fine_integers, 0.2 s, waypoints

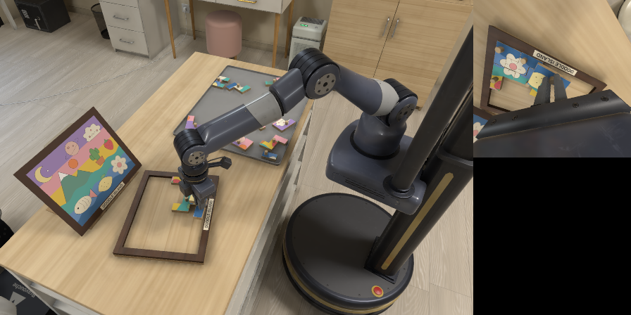R 396 537 876, 0 -1 -100, -94 33 0, 11. Base. Camera 3 943 1645, 38 -58 -72, -84 -55 0
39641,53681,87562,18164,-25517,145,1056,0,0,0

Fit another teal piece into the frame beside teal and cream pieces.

39206,54796,87070,18728,-25201,53,38,17,-4,-4
